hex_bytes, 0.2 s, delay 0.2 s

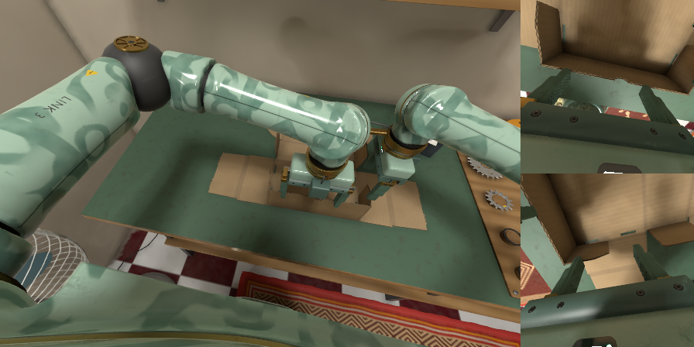R 266 442 275, -1 100 0, 19 0 98, 78. L 113 438 226, 0 100 0, 98 0 -19, 109. Base. Head 12 57. Camera 530, 0 83 55, 100 0 0

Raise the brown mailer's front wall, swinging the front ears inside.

8008BA7087FD7ED808440801801810800800800000800800800800800
